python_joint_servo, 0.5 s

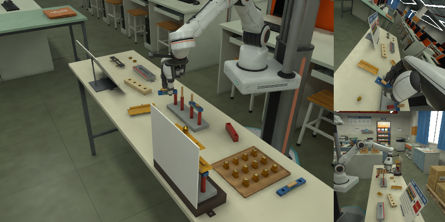R joints -41 40 69 -67 116 96, 583 307 170, 2 1 -100, 2 -100 -1, 15, tips 21 46 177, 33 83 178, 9 82 178, -14 61 80, -31 59 72. Torso joints 476. Base. Camera 788 1483 781, -14 -84 -52, -98 18 -2
arm.servo_j([-0.724, 0.698, 1.212, -1.163, 2.031, 1.672])
arm.gripper.move(0.015)
arm.move_thumb(0.021, 0.046, 0.177)
arm.move_index(0.033, 0.083, 0.178)
arm.move_middle(0.009, 0.082, 0.178)
arm.move_ring(-0.014, 0.061, 0.080)
arm.move_little(-0.031, 0.059, 0.072)
torso.move(0.476)
base.move(0.000, 0.000, 0.000)

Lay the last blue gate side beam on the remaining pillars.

arm.servo_j([-0.666, 0.721, 1.147, -1.177, 2.300, 1.759])
arm.gripper.move(0.000)
arm.move_thumb(0.021, 0.062, 0.172)
arm.move_index(0.032, 0.076, 0.176)
arm.move_middle(0.008, 0.075, 0.175)
arm.move_ring(-0.014, 0.062, 0.079)
arm.move_little(-0.030, 0.058, 0.073)
